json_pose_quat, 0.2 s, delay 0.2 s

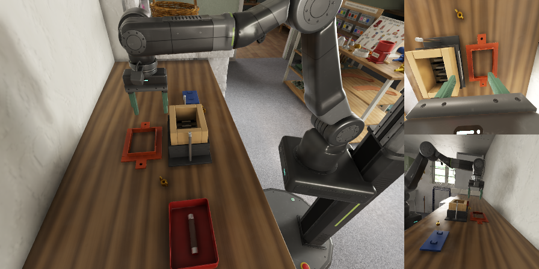R 663 141 149, 0 0 -100, 95 31 0, 76. Base. Camera 435 614 502, 11 -74 -67, -98 -17 3
{"arm": {"position": [0.663, 0.141, 0.149], "rotation": [0.000, 0.586, 0.810, 0.001], "gripper": 0.076}, "base": [0.000, 0.000, 0.000]}

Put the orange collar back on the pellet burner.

{"arm": {"position": [0.709, 0.147, 0.072], "rotation": [0.001, 0.586, 0.810, 0.002], "gripper": 0.109}}
